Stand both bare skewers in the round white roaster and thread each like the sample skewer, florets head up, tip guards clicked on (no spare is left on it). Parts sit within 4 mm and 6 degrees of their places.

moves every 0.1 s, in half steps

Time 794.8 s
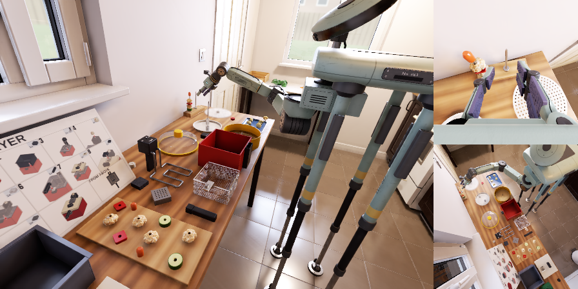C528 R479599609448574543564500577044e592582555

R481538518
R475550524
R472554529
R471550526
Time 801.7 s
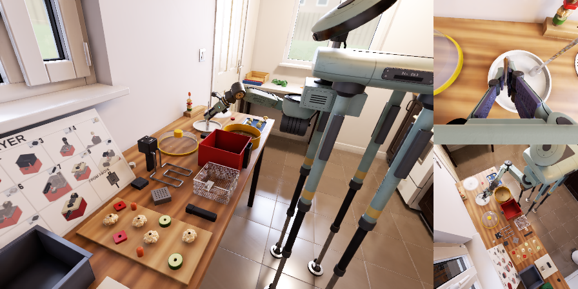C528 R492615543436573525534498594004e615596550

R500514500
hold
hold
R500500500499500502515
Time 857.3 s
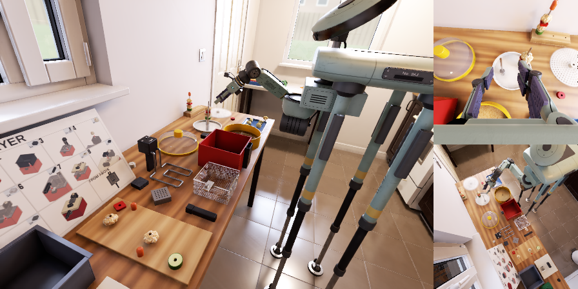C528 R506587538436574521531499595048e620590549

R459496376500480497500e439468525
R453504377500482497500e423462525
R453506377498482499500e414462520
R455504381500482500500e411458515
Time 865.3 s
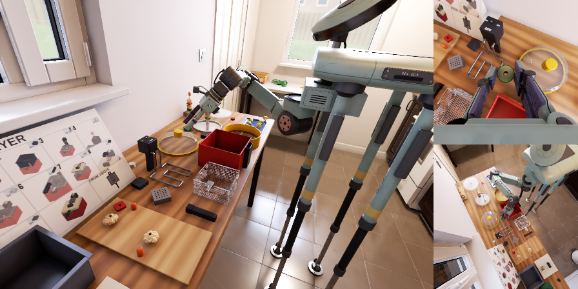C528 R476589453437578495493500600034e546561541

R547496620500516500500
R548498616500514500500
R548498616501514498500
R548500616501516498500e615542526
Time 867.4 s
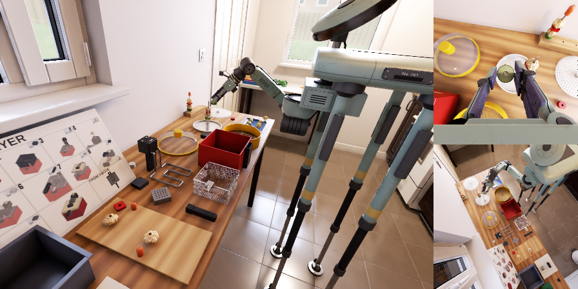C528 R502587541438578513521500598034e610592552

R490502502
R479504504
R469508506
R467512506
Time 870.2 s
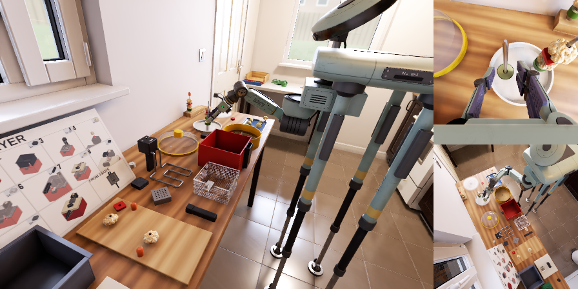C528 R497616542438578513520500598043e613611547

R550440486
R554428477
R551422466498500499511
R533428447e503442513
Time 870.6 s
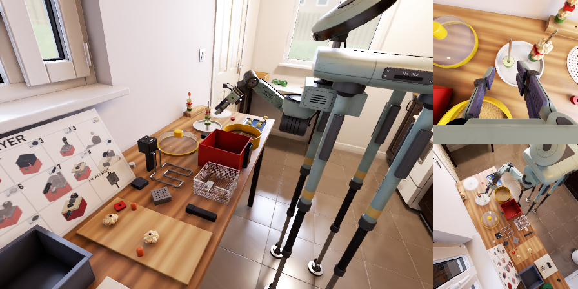C528 R509600536438578513521500598045e619604547

R508438427500500500500e484434520
R475460410500502500500
R450478400
R438490396499502502500
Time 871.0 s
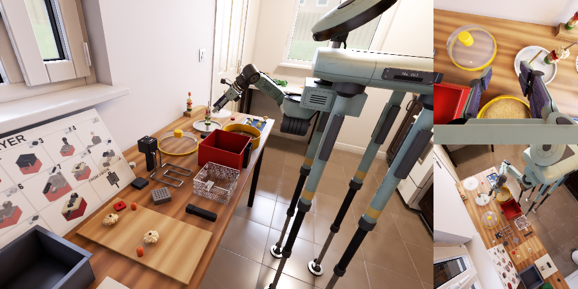C528 R504592519439578514522500598054e608589553

R434494395e384424516
R435496396500502503500
R433498392
R435500396500502500500
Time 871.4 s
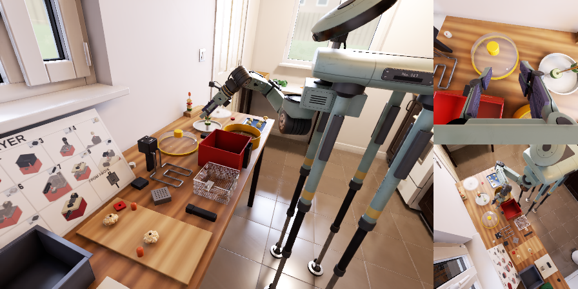C528 R488591492438577516524499597054e580572554

R436500394
R438502393499502502500
R438502393e376448440
R439502391500502503500e380448426
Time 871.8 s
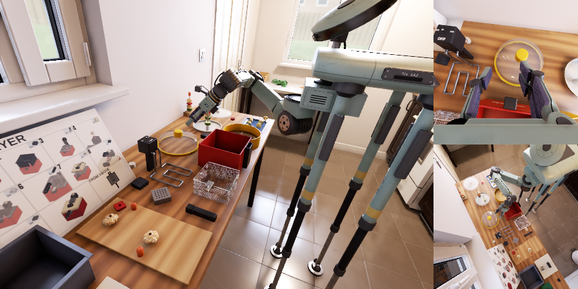C528 R475592468438577517526500597054e550559543

R440504390500502503500
R443508392499502502500
R444508391499502502500
R446508392
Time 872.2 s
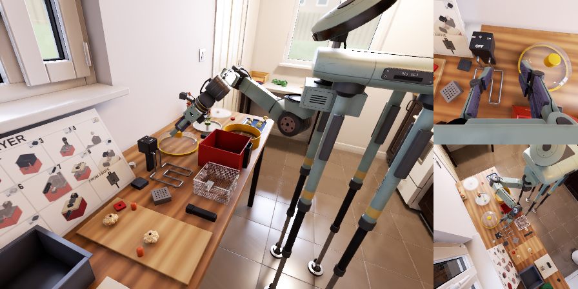C528 R463593444438576519528500596054e526552523

R445510386500502503500e421488395
R449514389e432492391
R451516388499502502500e440502392
R451518386499502502500e445510386
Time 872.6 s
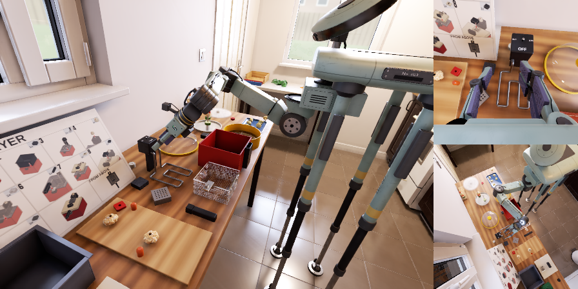C528 R452596419438576520531500595054e511551498

R454520385e454516385
R455522387499502502500e462520385
R456526389e472524385
R456532389500500503500
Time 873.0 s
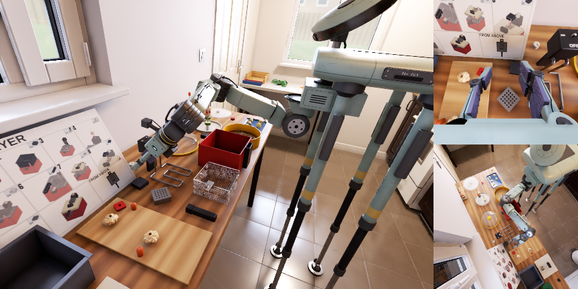C528 R443601394438575521532500595054e503554471

R458536394500500503500
R459540398499502502500
R462544407
R469546421502500501500e510534405
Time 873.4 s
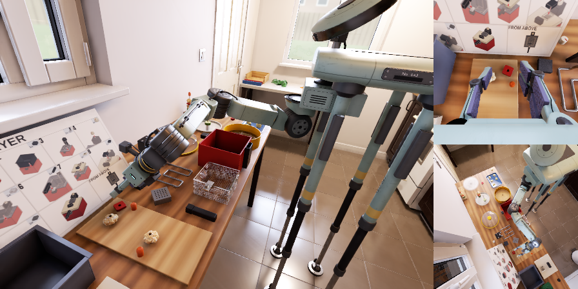C528 R436608374438575522534500594054e502563446

R474544437502500501500e513532420
R481534456e511526445
R485524475499500502500
R490514487
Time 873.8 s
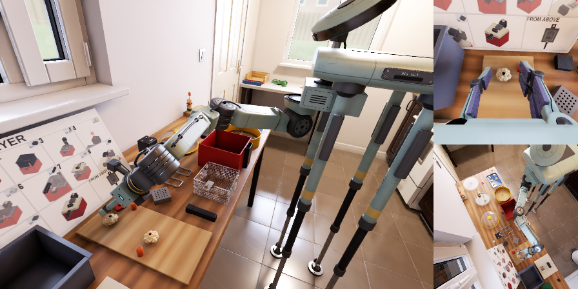C528 R432615363437574523535500594054e505568432

R495510493
hold
hold
hold
hold
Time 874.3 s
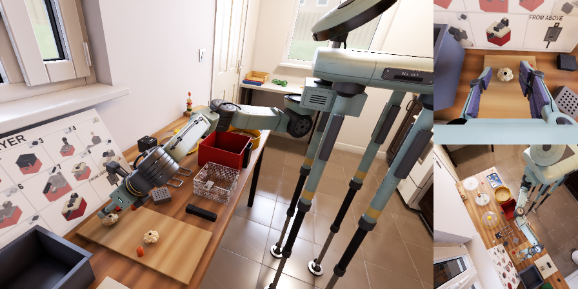C528 R431615362437574523534500594054e506569431

hold
R497508500500500500497
R495518503
R491532505
R488542506
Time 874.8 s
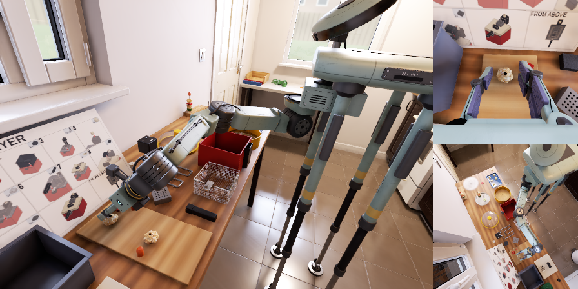C528 R430619363437574523534500594051e505571431

R488542506
R490532502
R496520502
R500510500
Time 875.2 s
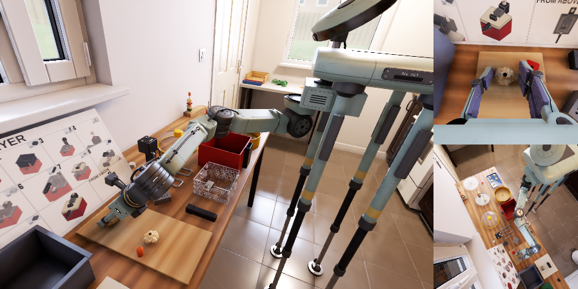C528 R428626363437574523535500594051e505575431

R500504500
hold
R500500500500500500487
hold
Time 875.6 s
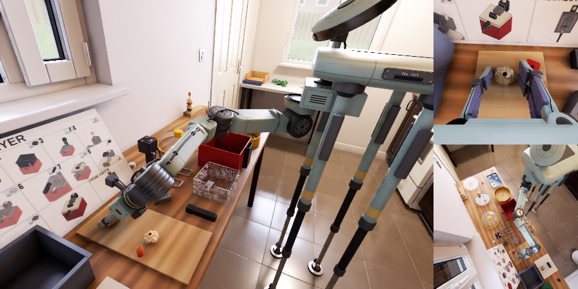C528 R428627363437574523534500594051e505575431

hold
hold
hold
hold
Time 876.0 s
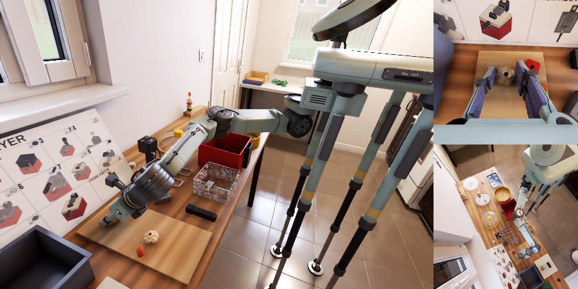C528 R428627363437574523535500594040e505575431

hold
hold
R500486500
R502468504
R506444515e498462519
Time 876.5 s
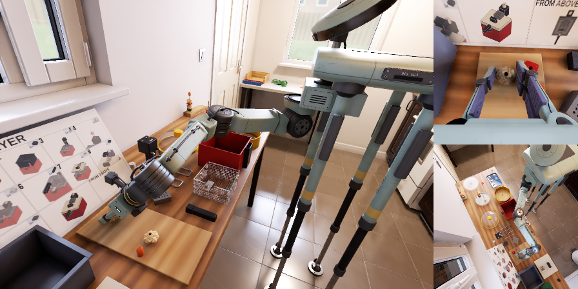C528 R428624364437574523534500594040e505574432

R510424526500502500500
R518414545
R528418564
R535430587501502498500e492448599
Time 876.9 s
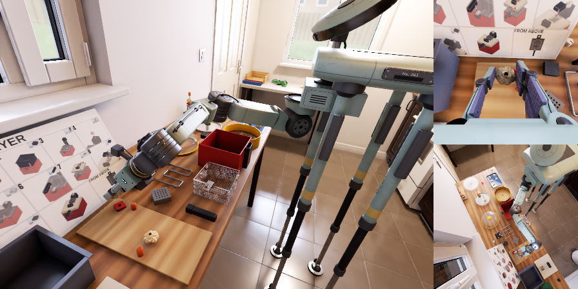C528 R432606373437574523535501594040e503563444

R542446604e498450614
R545464613e504458622
R546476617e511468623
R549480617501504498500e520474619
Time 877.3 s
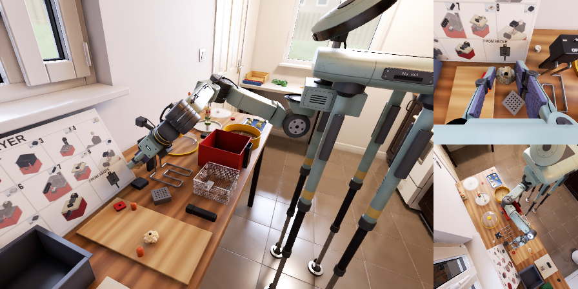C528 R442597397437574524535500594040e503553470

R549480617e529476616
R552482617e538480615
R554484618e546486615
R554486621500504497500e555490614
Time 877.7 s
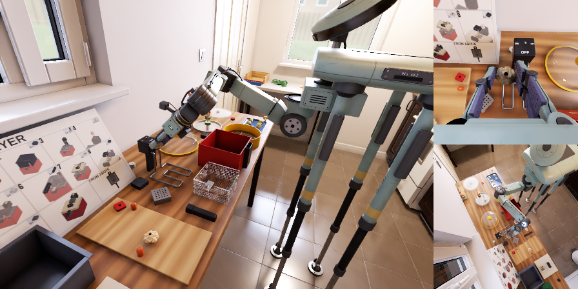C528 R453593423437574524536500593039e511549496

R554486618e563494610
R556488615e571498606
R556490615e579506603
R558490616e587514599
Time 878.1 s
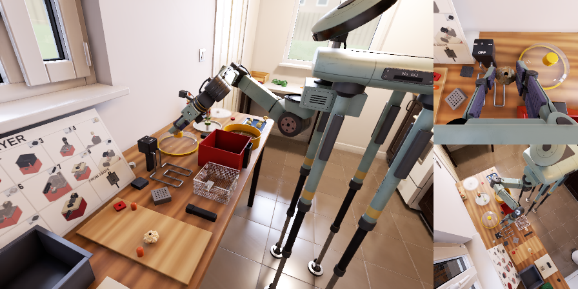C528 R465590448437574525537500593039e526549520

R559492618500504500500e597520597
R559494615e606526588
R560496613e615534580
R560496613501502498500
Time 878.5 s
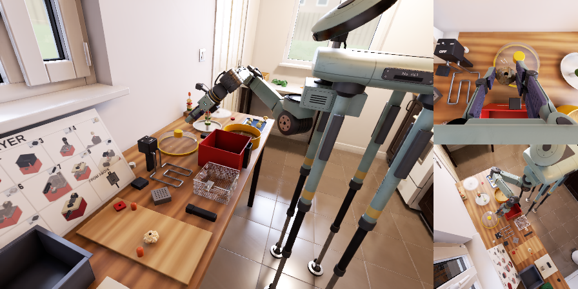C528 R477588473437574526538501592039e549555541

R560496616
R559496618
R555498619
R549498614500502500500e632564522
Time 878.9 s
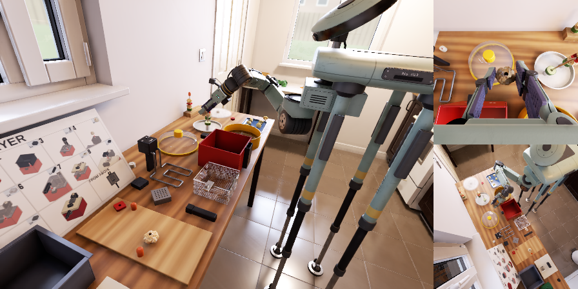C528 R490587499438574526539500592039e579569553

R545498613e623558507
R540498610
R535498606
R527500594500502500500
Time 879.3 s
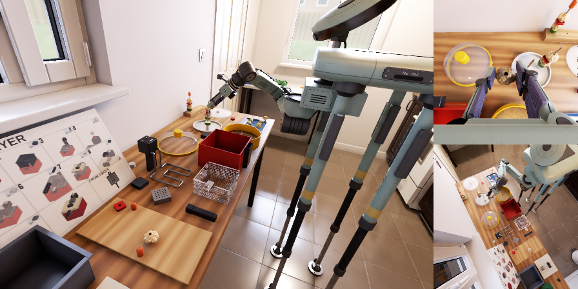C528 R499587523438574526539501592039e603582554

R521500582
R515500561
R510500539
R504500521
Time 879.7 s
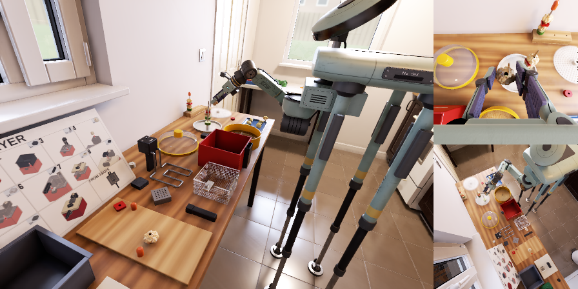C528 R502587537438574526540501592039e611589552

R501500511e507496498
hold
hold
hold
hold
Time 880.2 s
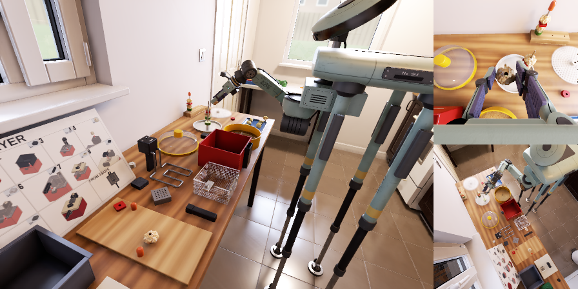C528 R502587539438574527540500592039e612588552

hold
R488500506
R474502510
R462506515
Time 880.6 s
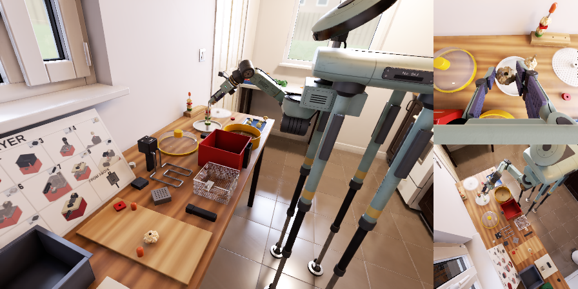C528 R498587540438574527540500592039e610588552

R458510517
R473518511
R489528504
R500542500
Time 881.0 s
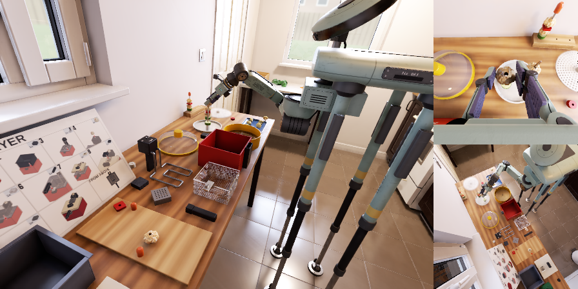C528 R493592542438574527540500592039e605590553

R503552500e513532493
R500568500e520538491
R500578500e520548488
R500574500
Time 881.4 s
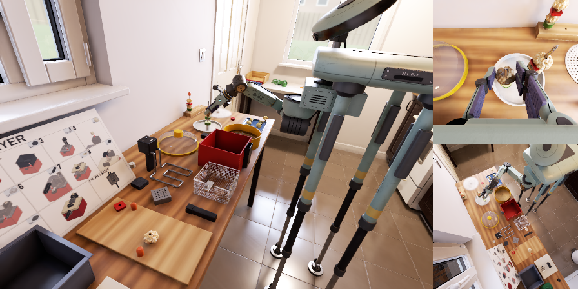C528 R493608542438574527540500592039e609599551

R501560498
R501538498
R501520498
R500508500
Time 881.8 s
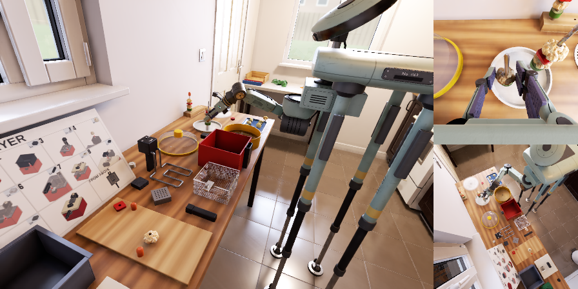C528 R494615542438574527540500592039e611605549

hold
hold
R500498500500500500510
hold
hold
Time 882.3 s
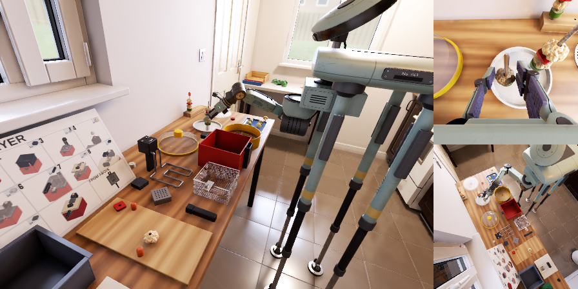C528 R493615542438574527540500592045e611605549

hold
hold
hold
R510492498
R520478491
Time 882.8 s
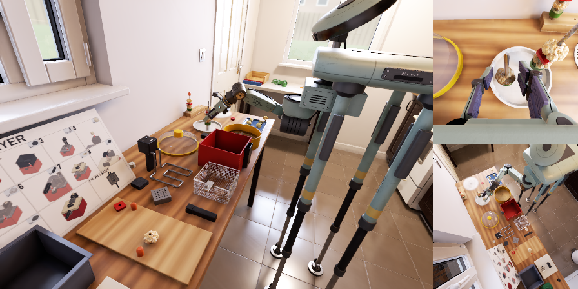C528 R494614542438574527540500592050e612605549

R538458482
R553442473
R554432459
R548426444500498497500
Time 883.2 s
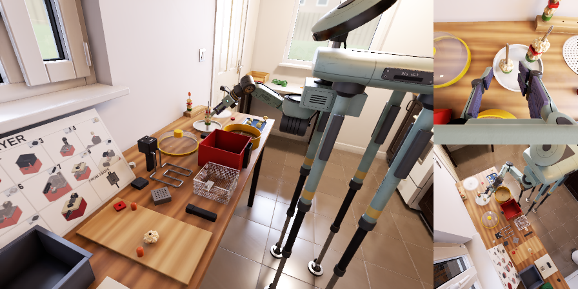C528 R504602536438573527540500592050e617599549

R520432424501490496500
R490444407501480496500e450428521
R462460394501476493500
R443472389501474493500
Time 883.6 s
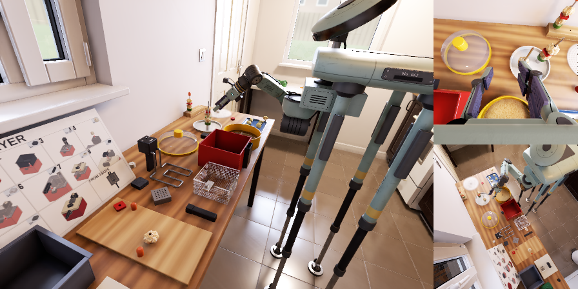C528 R504590517438576521530498596050e607584553

R432480383499474494500
R433484386499476494500e375432502
R434486390499476494500e378436489
R430486386501476496500e373442479
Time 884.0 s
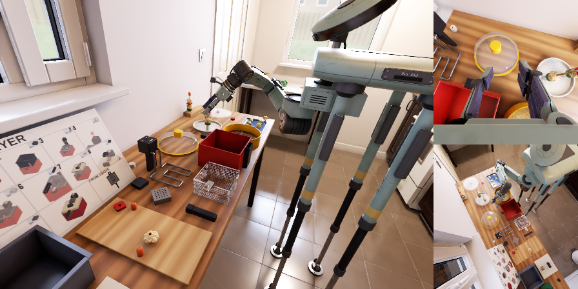C528 R492587495439578511514496599050e579569553

R431492388501476496500e376454469
R431494388499474494500e379462459
R431496388499474494500e383470451
R433500389501476496500e390474445
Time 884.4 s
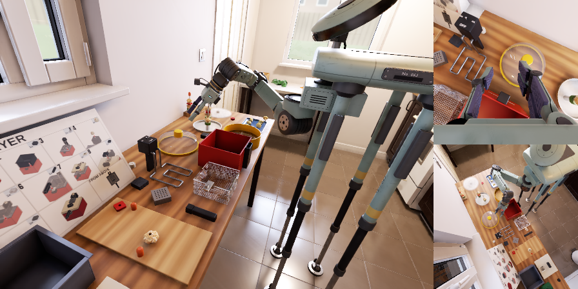C528 R476585467442582500493495600050e553559544

R433504389501474496500e395482438
R433506389499472494500e400492432
R432510391499474494500e407496427
R432512391501474496500e414500422
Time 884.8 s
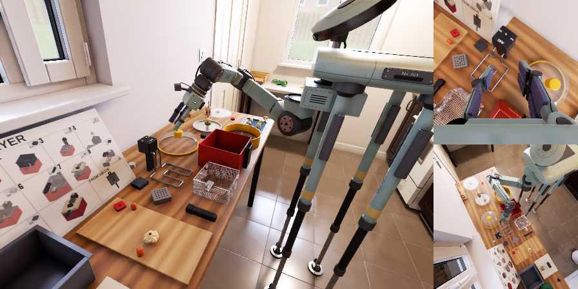C528 R463586446447584491476495597050e531556529

R433516389501474496500e417506418
R433522392501474496500e424512415
R433528392501476496500e428518408
R436534394501478496500e436524407
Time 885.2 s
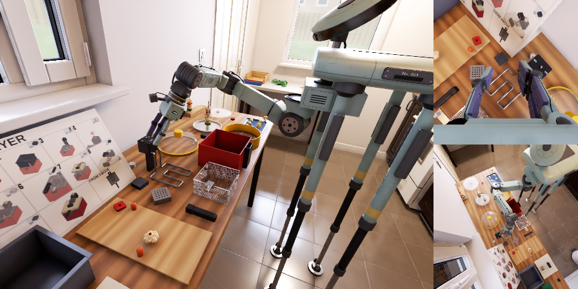C528 R447590418455587482455496589050e514558508

R441544398499476494500e445530412
R444552401499474494496e452536413
R452562410500474497500e460542419
R461568422500476497500e468546428
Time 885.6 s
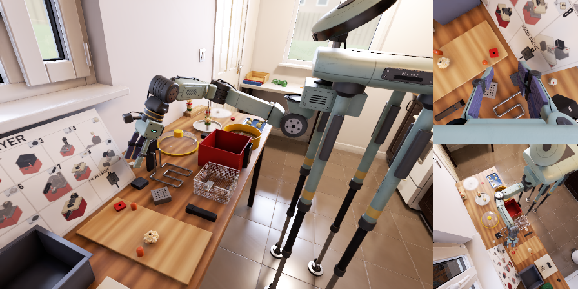C528 R436601396463589474440498580046e503564489

R467570432501478496500e474544433
R474566446500482497500e482540446
R482552462498488499500e487532462
R486534476500492500500e495518475
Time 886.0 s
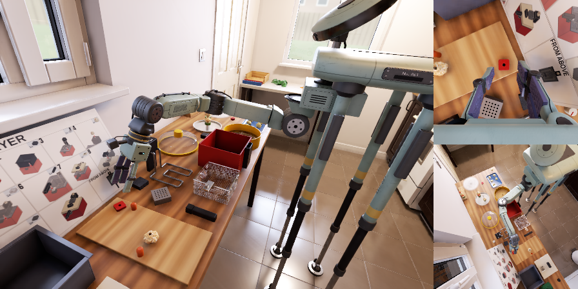C528 R431614383470590470429500571046e499573476

R492518488500496500500
R497510495
hold
hold
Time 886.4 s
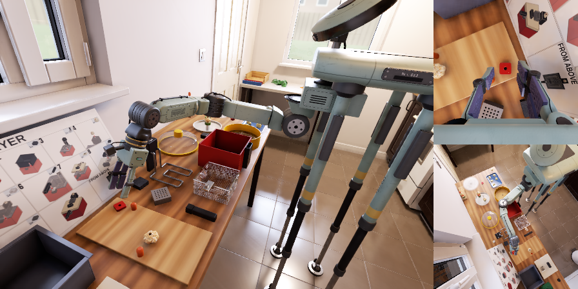C528 R430616382470590469428500569046e499574474

hold
hold
hold
R498508499500500500497
R495520496
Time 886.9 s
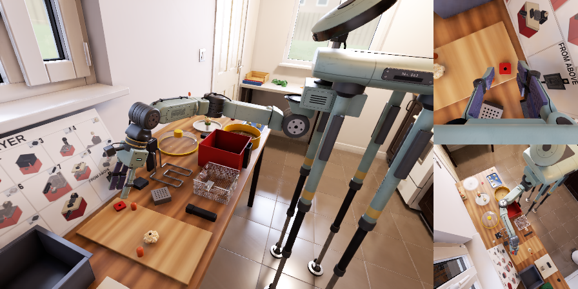C528 R429618381470590469428500569043e499574474

R492534491
R490542490
R490538490
R492532494
